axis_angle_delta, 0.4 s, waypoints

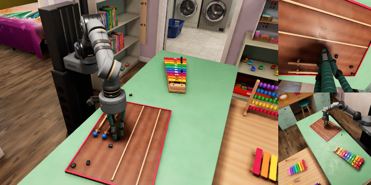R 535 -403 34, 7 -4 -100, 91 -42 8, 21. Base. Camera 877 -885 665, -36 73 -58, 89 46 2

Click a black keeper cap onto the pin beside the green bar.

position: 0.0 0.0 -1.2; rotation: 0.67 0.51 0.54 0.5
base: 0.0 -0.1 0.0
